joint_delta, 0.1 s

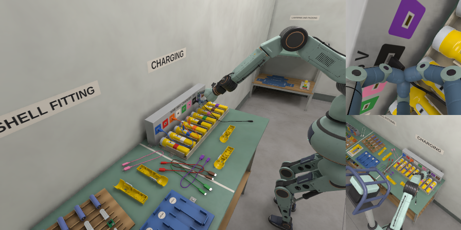R joints -18 44 88 -109 17 -57, 697 175 102, 73 -2 -68, -68 5 -73, 0, tips 0 -6 131, 8 4 133, -7 4 133. Torso joints 268. Base. Camera 192 1131 679, 51 -67 -53, -81 -59 -4

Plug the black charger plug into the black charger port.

R503508485501495498500t500508494i485492487m514492488 B500500500
